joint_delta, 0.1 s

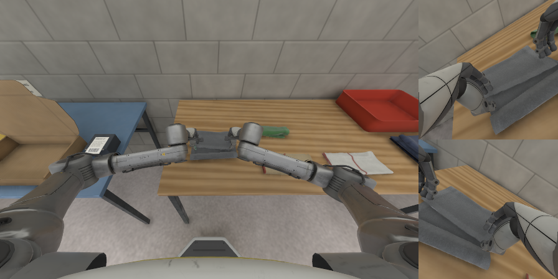R joints 37 40 -57 116 19 -76 74, 610 -112 61, 1 14 -99, 100 2 2, 26, tips 15 30 135, 25 72 135, 6 72 135, -11 72 131. L joints 44 40 -67 116 19 -76 83, 605 75 61, 1 -14 -99, -100 4 -2, 26, tips 15 -30 134, 25 -71 135, 6 -71 135, -12 -72 131. Torso joints 748. Base. Head 0 49. Camera 134 0 644, 66 0 -75, 0 -100 0

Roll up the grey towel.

R462505490546435488520499t500500500i500500500m500500500r500499500 L463504487550432474524501t500500500i500499500m500499500
